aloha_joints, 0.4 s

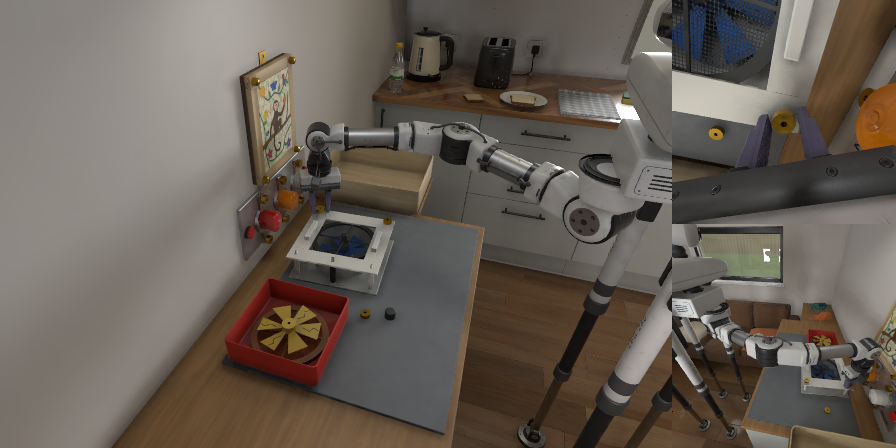R joints 34 96 -96 53 -81 89 79, 908 -93 100, 0 0 -100, 87 49 0, 30. Torso joints 588. Base. Camera 487 916 798, 29 -77 -57, -94 -34 0
[0.602, 1.681, -1.675, 0.931, -1.421, 1.552, 1.386, 0.27, 0.588, 0.000, 0.000, 0.000]

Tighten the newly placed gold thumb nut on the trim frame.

[0.602, 1.681, -1.675, 0.931, -1.422, 1.551, 1.387, 0.00, 0.588, 0.000, 0.000, 0.000]
